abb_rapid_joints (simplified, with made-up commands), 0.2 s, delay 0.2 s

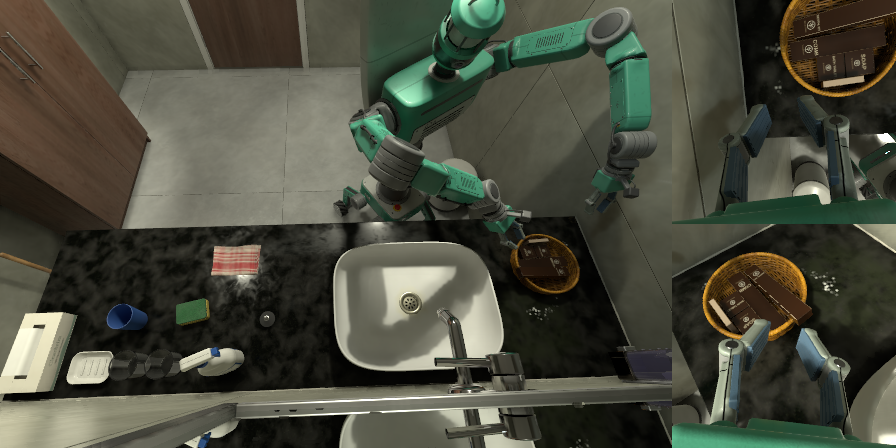R joints 133 27 43 118 43 34 117, 585 -118 972, 73 33 -60, 23 -95 -23, 29. L joints 134 13 38 81 132 45 16, 656 138 1013, 40 -15 -90, -44 -90 -5, 29. Torso joints 224. Base. Camera 551 -796 1845, -35 26 -90, 58 82 1
T_ROB_R: MoveAbsJ [132.9,26.9,42.5,118.0,42.6,33.7,116.9], v10, fine, tool0;
T_ROB_R: g_MoveTo 28.6;
T_ROB_L: MoveAbsJ [134.1,13.1,38.5,81.2,132.5,44.8,15.7], v10, fine, tool0;
T_ROB_L: g_MoveTo 28.6;
Set_torso [224.1];
Set_base [0.0,0.0,0.0];

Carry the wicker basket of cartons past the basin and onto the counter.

T_ROB_R: MoveAbsJ [132.6,10.4,42.1,103.3,76.8,39.7,114.8], v400, fine, tool0;
T_ROB_L: MoveAbsJ [124.6,6.3,39.0,66.2,134.9,51.2,16.5], v300, fine, tool0;
Set_base [0.0,-0.1,0.0];
